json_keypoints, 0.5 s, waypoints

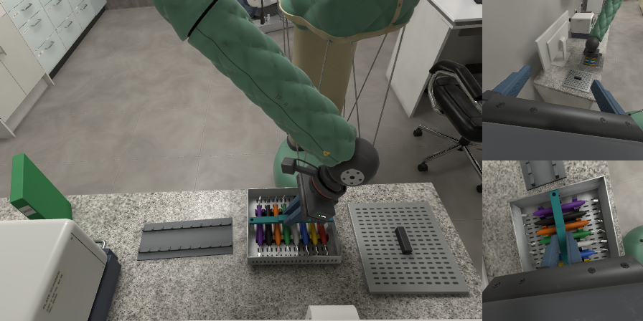R 637 -486 52, -15 -47 -87, -95 30 0, 14. L 810 67 444, 10 -92 -37, -95 2 -31, 110. Base. Camera 955 -644 643, -65 13 -75, 28 96 -8
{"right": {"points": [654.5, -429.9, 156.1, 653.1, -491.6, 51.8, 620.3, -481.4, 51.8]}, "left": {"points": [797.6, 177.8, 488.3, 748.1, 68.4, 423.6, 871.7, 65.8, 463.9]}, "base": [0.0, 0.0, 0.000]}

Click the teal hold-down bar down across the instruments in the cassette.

{"right": {"points": [653.7, -429.5, 141.2, 645.6, -489.0, 36.9, 626.5, -483.1, 36.9]}, "left": {"points": [796.7, 178.0, 489.0, 747.2, 68.6, 424.3, 870.7, 66.0, 464.6]}}
